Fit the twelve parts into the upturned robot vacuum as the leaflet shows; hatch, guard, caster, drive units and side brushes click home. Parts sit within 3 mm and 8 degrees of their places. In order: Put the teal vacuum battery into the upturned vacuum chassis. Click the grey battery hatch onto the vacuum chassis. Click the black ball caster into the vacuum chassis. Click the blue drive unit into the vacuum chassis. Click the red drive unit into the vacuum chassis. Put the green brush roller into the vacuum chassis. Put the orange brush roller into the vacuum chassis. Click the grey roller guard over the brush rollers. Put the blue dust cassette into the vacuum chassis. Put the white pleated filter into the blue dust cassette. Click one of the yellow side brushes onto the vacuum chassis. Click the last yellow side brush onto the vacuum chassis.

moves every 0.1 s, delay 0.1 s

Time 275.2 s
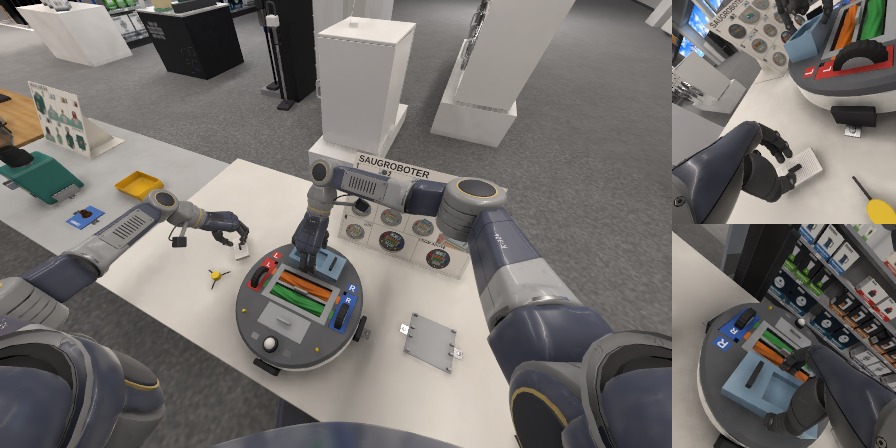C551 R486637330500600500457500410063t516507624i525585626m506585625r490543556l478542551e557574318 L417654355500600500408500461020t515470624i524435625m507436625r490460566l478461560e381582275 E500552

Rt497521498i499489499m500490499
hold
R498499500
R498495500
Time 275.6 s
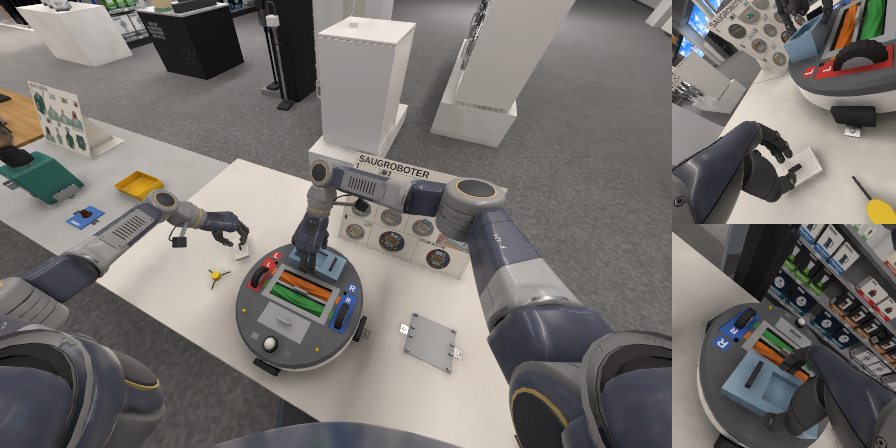C551 R485637331500600500457500410063t516507624i525585625m506585625r490543556l478542551e557574318 L416654355500600500408500461020t515470624i524435625m507436625r490460566l478461560e381582275 E500552

R498491500
R499488500
R500487499
R501487499
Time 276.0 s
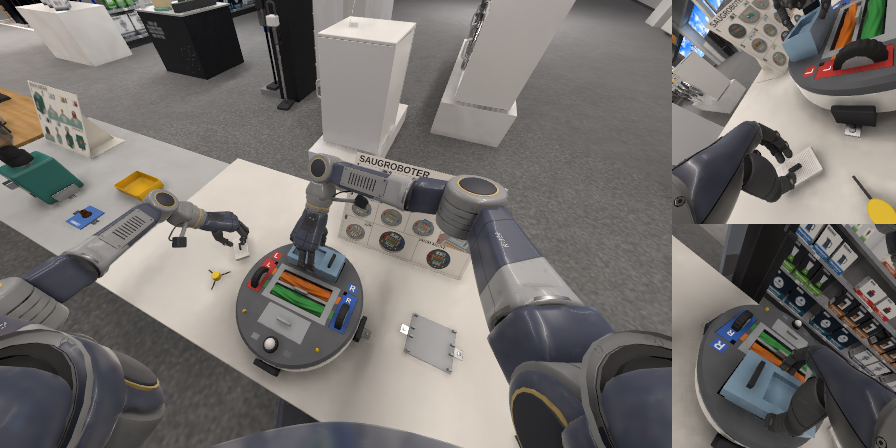C551 R485633331500600500457500410063t514507624i525585625m506585626r490543556l478542551e558572318 L417654355500600500408500461020t515470624i524435625m507436625r490460566l478461560e381582275 E500552

R502489499
R501493498
R501497499t502520498
hold
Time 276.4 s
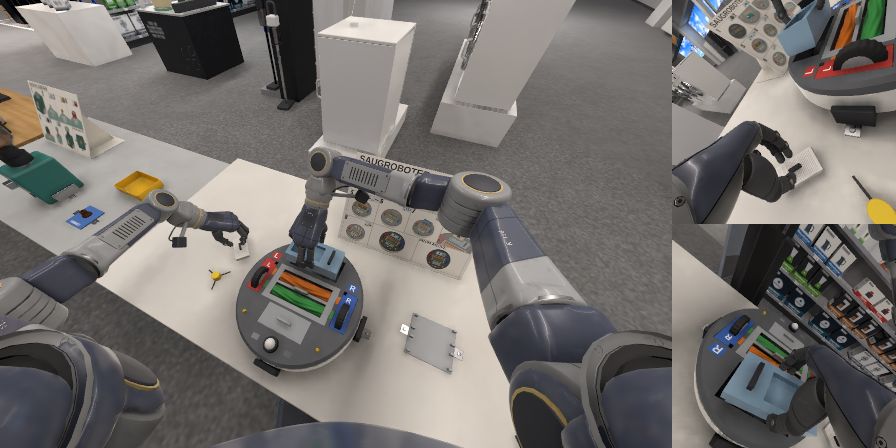C551 R485630331500600500457500410063t513507624i525584625m506585626r490543556l478542551e558571318 L417654355500600500408500461020t515470624i524435625m507436625r490460566l478461560e381582275 E500552

R501499499
hold
Rt503521498i498490499
R502499499
R503499499
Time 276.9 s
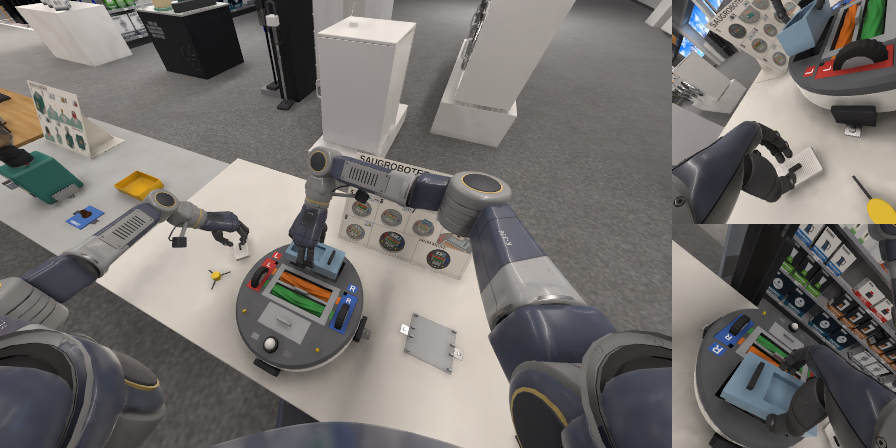C551 R485630331500600500457500410063t513507624i525584625m506585626r490543556l478542551e558571318 L417654355500600500408500461020t515470624i524435625m507436625r490460566l478461560e381582275 E500552

hold
hold
hold
R501500498500501500500
R501502498500502499500
